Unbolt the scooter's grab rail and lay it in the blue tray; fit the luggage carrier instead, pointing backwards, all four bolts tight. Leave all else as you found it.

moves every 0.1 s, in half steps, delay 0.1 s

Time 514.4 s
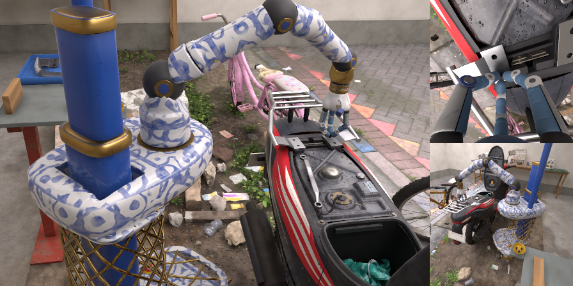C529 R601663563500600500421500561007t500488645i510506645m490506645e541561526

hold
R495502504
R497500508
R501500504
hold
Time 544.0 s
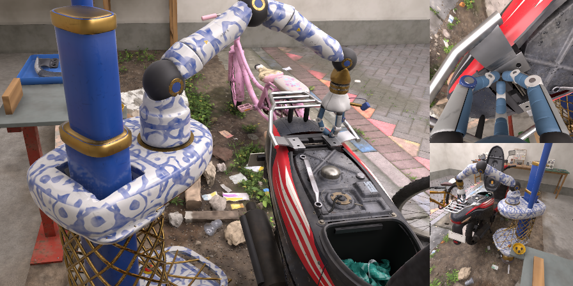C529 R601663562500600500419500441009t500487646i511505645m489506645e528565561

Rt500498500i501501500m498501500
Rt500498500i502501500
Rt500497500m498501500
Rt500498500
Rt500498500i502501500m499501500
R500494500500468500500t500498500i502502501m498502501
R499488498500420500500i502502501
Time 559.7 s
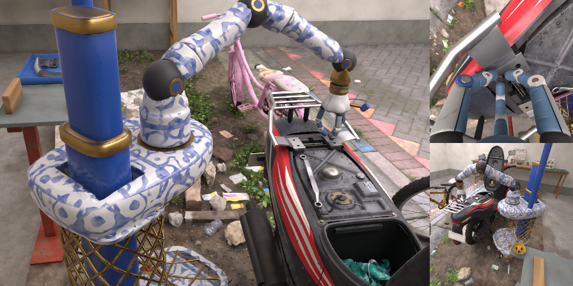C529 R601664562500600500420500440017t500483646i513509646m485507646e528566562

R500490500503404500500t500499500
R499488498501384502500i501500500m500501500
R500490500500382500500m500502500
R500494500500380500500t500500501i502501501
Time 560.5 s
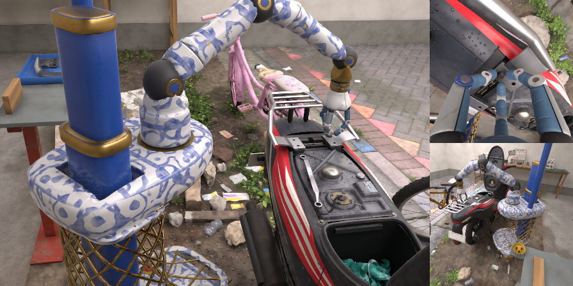C529 R601661563500600500563500422020t500482647i515509647m484509646e531559551

R500500500500380500500
R500500500500382500500
R500500500501380502500
R502500499501382502500
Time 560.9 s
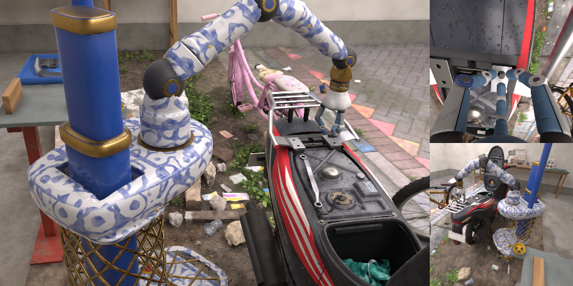C529 R601661562500600500599500511021t500482647i516509647m484509647e533558544

R500500500501380502500
R499498498501382502500
R500498500503382500500
R500500500502380499500
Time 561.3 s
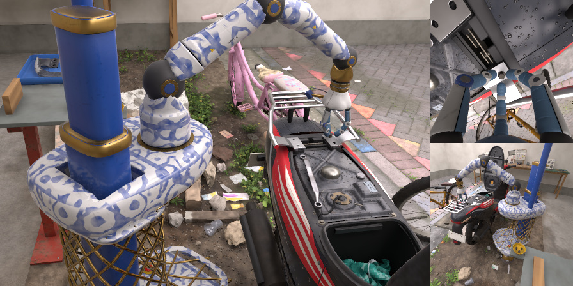C529 R601661562500600500562500578021t500482647i516509647m484509647e536558537

R500500500500382500500
R500500500500382500500
R500500500501382502500
R499500498501382502500
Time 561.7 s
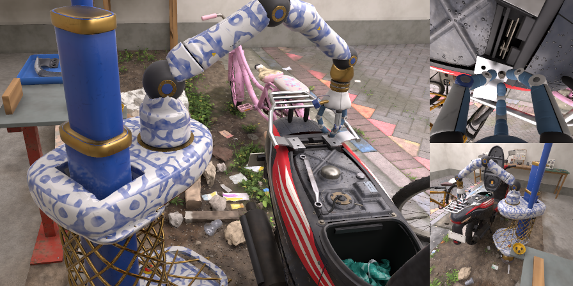C529 R601661562500600500477500597021t500482647i516509647m484509647e538559531

R500500500502382499500
R500502500502380499500
R500502500500382500500
R500506500501380502500
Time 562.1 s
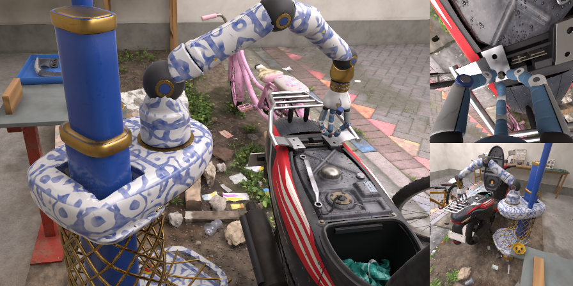C529 R601662562500600500410500543021t500482647i516509647m484509647e541561525

R500508500503394500500
R500508500502438499500
R500506500500478500500t500504500i497498500m504498500
Rt500506500i496498500m505497500
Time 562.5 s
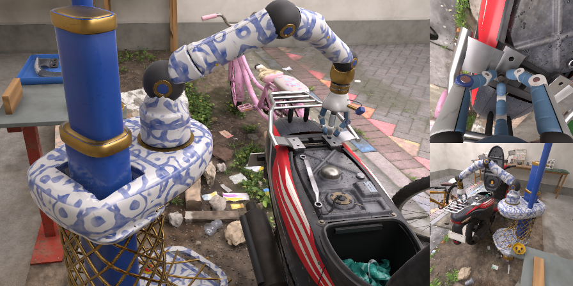C529 R601663562500600500402500483021t500482647i516509647m484509647e542563522

Ri496498500m505497500
Rt500504500i496497500m504498500
Rt500503498i497498498m504498497
Rt500506496i494496496m508496495
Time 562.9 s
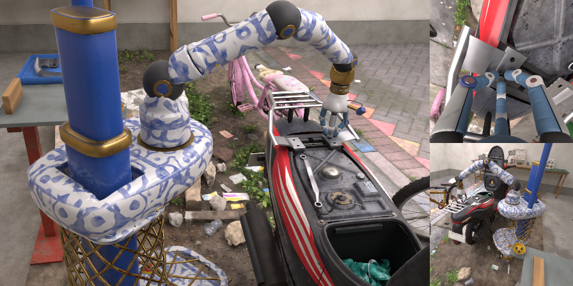C529 R601663563500600500402500482011t500487647i512507647m488507648e542563522

R499500498500512500500t500507496i493496495m509495494
R499500498500554500500m509495495
R500500500499598498500
R498498501497616500500t500507497i493498497m510493495
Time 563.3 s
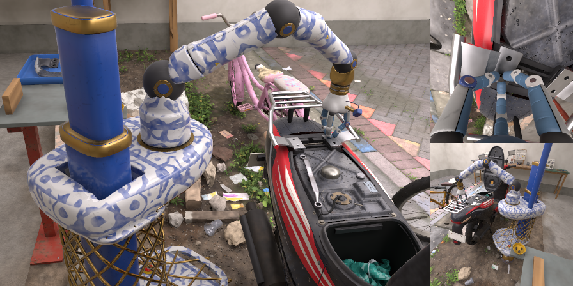C529 R601664563500600500402500521009t500489646i511505645m489508646e541562524

R500498500498618501500t500508496i490498496m510491494
R500500500500620500500t500509495i489498495m509490493
R499500498499620498500i488497494m509489493
R500500500498618501500
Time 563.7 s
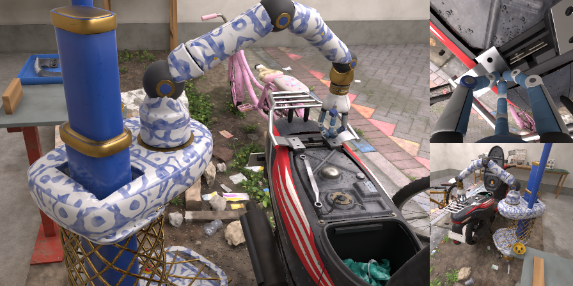C529 R601664563500600500456500590008t500489646i511505645m490507646e539560531

R500500500498618501500
R500500500497618500500
R500500500499618498500m507492495
R500500500500620500500
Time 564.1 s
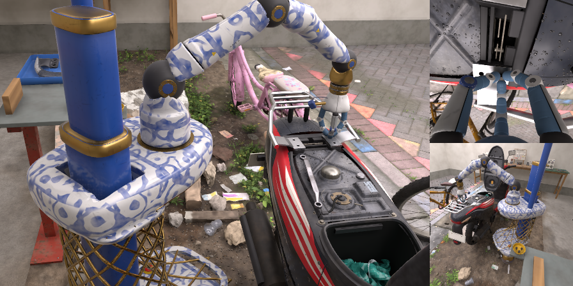C529 R601664563500600500541500591006t500489646i511505645m491505645e536559537

R500500500500620500500
R502500499498618501500
R500500500498620501500
R500500500497618500500
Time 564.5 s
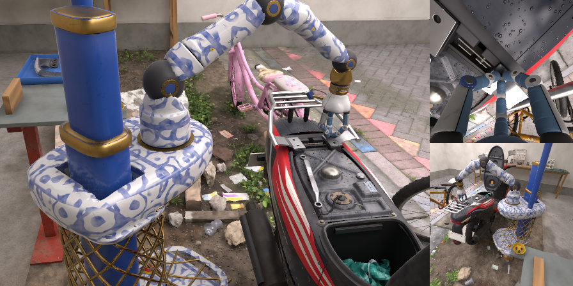C529 R601664563500600500597500524007t500489646i511505645m490505645e534559544

R499500498499620498500
R500500500499620498500
R500500500500618500500
R499500498500618500500
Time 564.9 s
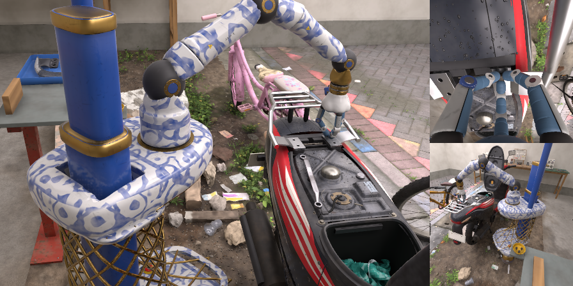C529 R601664563500600500579500439007t500489646i511505645m490505645e532561551

R499500498500618500500
R500500500497620500500
R500500500497618500500
R499500498499620498500
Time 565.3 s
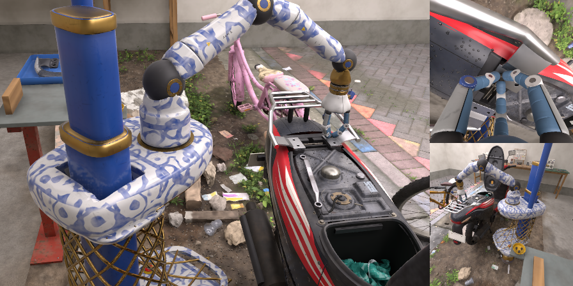C529 R601664563500600500503500400007t500489646i511505645m490505645e530563557

R499500498500620500500
R499500498500618500500t501510495i488498494
R500500500499608498500
R500500500497566500500
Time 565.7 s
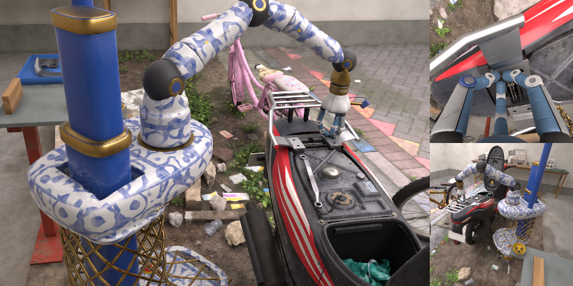C529 R601664563500600500425500434007t500489646i510505645m489505645e528566562

hold
R499500498500502500500t501508496i491498496m508494496
Rt501507497i494498497m506495497
Ri493498497m507496497
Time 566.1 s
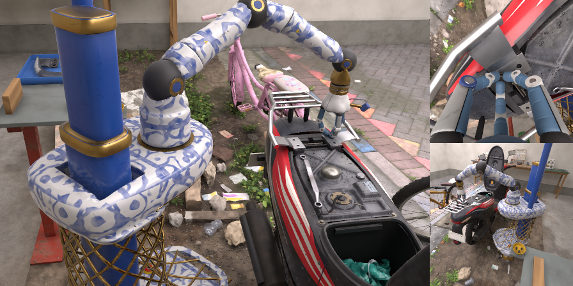C529 R601664562500600500419500441008t500488646i510506645m489504646e527567563

Rt500506497i495498497m506497497
Rt500502499i498499499m502499499
Rt500499500i501500500m499500500
Ri501501500m499501500
Rt500498500i502502500m498501500
Rt500498500i502502500m498501500
Rt500497500m498501500
hold
